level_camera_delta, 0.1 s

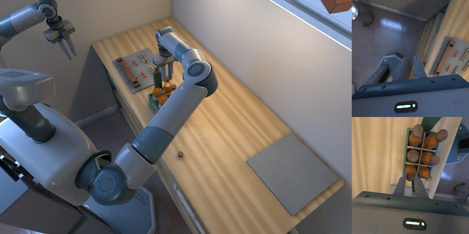R -42 851 821, 0 100 0, -85 0 -53, 26. L -545 776 911, 0 100 0, 59 0 81, 24. Base. Camera 1034, 0 83 56, 100 0 0

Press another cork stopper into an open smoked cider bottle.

R499503500500500500474 L500500500500500500500 B500500500
